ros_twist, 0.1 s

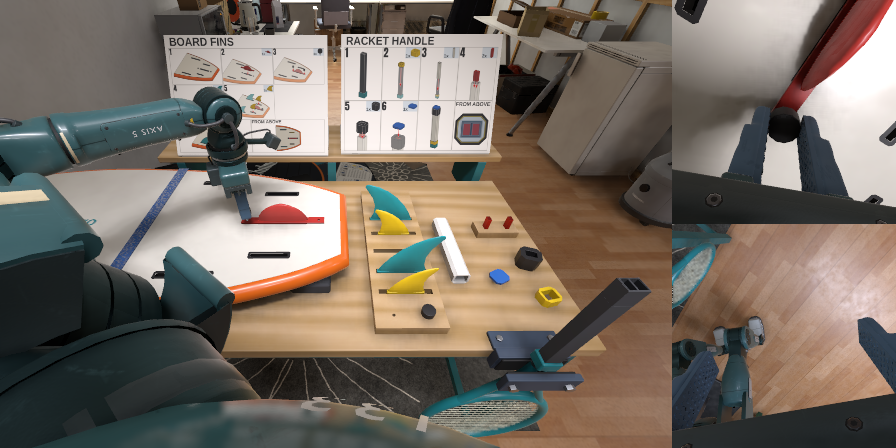R 424 -416 327, 0 0 -100, 0 -100 0, 110. L 341 503 106, 0 0 -100, -51 -86 0, 23. Base. Head 39 43. Camera 94 52 506, 57 46 -68, 63 -78 0

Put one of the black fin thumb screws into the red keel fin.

right_twist: {linear: {x: 0.000, y: 0.000, z: 0.000}, angular: {x: 0.00, y: 0.00, z: 0.00}}
right_gripper: {position: 0.110}
left_twist: {linear: {x: 0.002, y: 0.000, z: -0.015}, angular: {x: 0.00, y: 0.00, z: 0.00}}
left_gripper: {position: 0.012}
cmd_vel: {linear: {x: 0.000, y: 0.000}, angular: {z: 0.00}}
head: {pan: 0.00, tilt: 0.00}
